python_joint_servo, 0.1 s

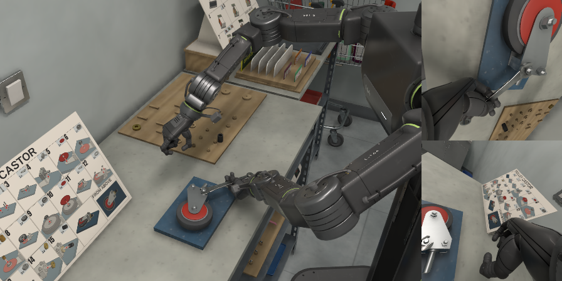R joints 82 30 -101 81 61 -42 41, 626 -82 141, 0 0 -100, 90 43 0, 15, tips 14 20 91, 14 59 91, 5 36 62, -9 34 56, -18 33 50. L joints 68 27 -117 97 -7 -16 -101, 476 -60 64, 44 -90 0, 0 0 100, 0, tips 14 -47 101, 21 -42 104, 5 -35 101, -8 -36 47, -18 -35 43. Torso joints 840. Base. Camera 580 904 938, -4 -79 -61, -100 5 0
right.servo_j([1.427, 0.523, -1.769, 1.417, 1.061, -0.737, 0.708])
right.gripper.move(0.015)
right.move_thumb(0.014, 0.020, 0.091)
right.move_index(0.014, 0.059, 0.091)
right.move_middle(0.005, 0.036, 0.062)
right.move_ring(-0.009, 0.034, 0.056)
right.move_little(-0.018, 0.033, 0.050)
left.servo_j([1.184, 0.475, -2.045, 1.693, -0.117, -0.288, -1.765])
left.gripper.move(0.000)
left.move_thumb(0.014, -0.047, 0.101)
left.move_index(0.021, -0.042, 0.104)
left.move_middle(0.005, -0.035, 0.101)
left.move_ring(-0.008, -0.036, 0.047)
left.move_little(-0.018, -0.035, 0.043)
torso.move(0.840)
base.move(0.000, 0.000, 0.000)

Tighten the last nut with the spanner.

right.servo_j([1.428, 0.526, -1.769, 1.421, 1.057, -0.739, 0.712])
right.move_thumb(0.013, 0.020, 0.090)
right.move_index(0.014, 0.059, 0.092)
right.move_ring(-0.009, 0.034, 0.055)
left.servo_j([1.177, 0.476, -2.046, 1.719, -0.119, -0.316, -1.765])
left.move_thumb(0.014, -0.056, 0.096)
left.move_index(0.017, -0.034, 0.100)
left.move_middle(0.005, -0.036, 0.102)
left.move_ring(-0.009, -0.036, 0.047)
left.move_little(-0.018, -0.036, 0.043)
base.move(0.000, 0.000, 0.001)
